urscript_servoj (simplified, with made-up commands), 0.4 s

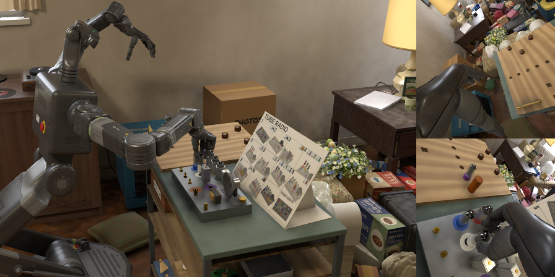R joints 94 82 -81 119 86 -56 7, 467 -312 122, -1 0 -100, 86 52 -1, 17, tips 15 28 124, 24 60 126, 5 62 125, -10 43 56, -22 42 51. L joints 138 49 -77 111 95 -102 62, 434 192 403, 0 0 -100, -100 0 0, 96, tips 15 12 123, 21 -106 124, 4 -106 125, -13 -107 122, -28 -104 102. Torso joints 163. Base. Camera -415 -1997 1006, 44 81 -39, 88 -47 1
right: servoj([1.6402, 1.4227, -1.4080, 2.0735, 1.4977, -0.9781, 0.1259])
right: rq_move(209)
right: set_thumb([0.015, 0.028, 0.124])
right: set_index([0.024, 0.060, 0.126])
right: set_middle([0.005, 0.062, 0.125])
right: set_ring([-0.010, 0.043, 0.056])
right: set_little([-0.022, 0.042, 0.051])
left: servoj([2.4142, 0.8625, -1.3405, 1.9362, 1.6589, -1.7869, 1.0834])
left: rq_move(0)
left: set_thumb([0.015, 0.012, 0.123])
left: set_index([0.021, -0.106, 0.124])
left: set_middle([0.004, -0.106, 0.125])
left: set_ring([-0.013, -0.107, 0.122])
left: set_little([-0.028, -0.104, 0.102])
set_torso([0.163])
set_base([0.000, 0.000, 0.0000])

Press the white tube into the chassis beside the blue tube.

right: servoj([1.6292, 1.4220, -1.4085, 2.0533, 1.5344, -0.9573, 0.1045])
right: rq_move(248)
right: set_thumb([0.018, 0.050, 0.118])
right: set_index([0.022, 0.046, 0.122])
right: set_middle([0.006, 0.052, 0.121])
set_base([0.000, 0.000, -0.0003])
